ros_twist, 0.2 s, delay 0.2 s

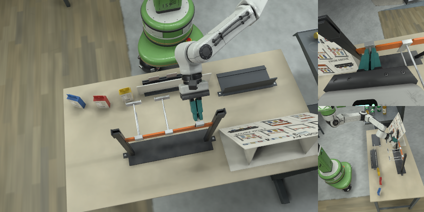R 971 -98 1028, 80 0 -60, -1 -100 -1, 8. Base. Camera 1240 -251 1842, -38 3 -92, 19 98 -5

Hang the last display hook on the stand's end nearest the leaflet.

twist: {linear: {x: -0.001, y: 0.000, z: -0.046}, angular: {x: 0.00, y: 0.00, z: 0.00}}
gripper: {position: 0.000}
cmd_vel: {linear: {x: 0.000, y: 0.000}, angular: {z: 0.00}}
